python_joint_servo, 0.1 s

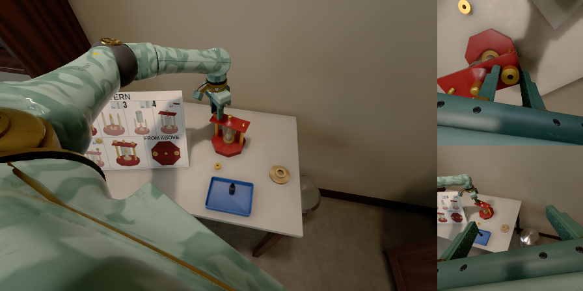R joints 86 67 -30 130 -106 92 -10, 375 -202 1448, 62 60 -50, 74 -67 11, 110. L joints 75 45 -92 65 110 -85 24, 527 376 961, -1 0 -100, 36 93 0, 33. Torso joints 459. Base. Head 37 53. Camera 91 44 1488, 48 36 -80, 60 -80 0
right.servo_j([1.502, 1.164, -0.520, 2.260, -1.856, 1.604, -0.180])
right.gripper.move(0.110)
left.servo_j([1.302, 0.792, -1.609, 1.127, 1.914, -1.482, 0.410])
left.gripper.move(0.033)
torso.move(0.459)
base.move(0.000, 0.000, 0.000)
head.move(0.637, 0.929)

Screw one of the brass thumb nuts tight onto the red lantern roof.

left.servo_j([1.302, 0.794, -1.612, 1.129, 1.914, -1.480, 0.445])
left.gripper.move(0.040)
